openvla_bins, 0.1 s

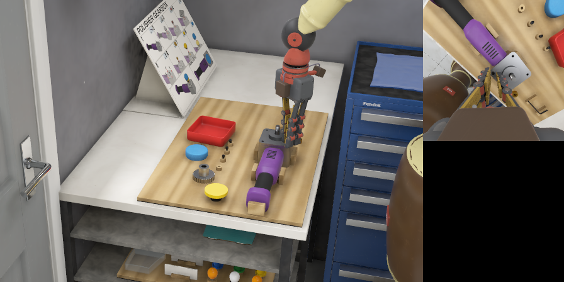R 200 -10 1808, -2 88 48, -59 -40 70, 14. Base. Camera 943, 2 -88 -48

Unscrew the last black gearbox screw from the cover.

129 128 127 127 164 147 27 128 128 128
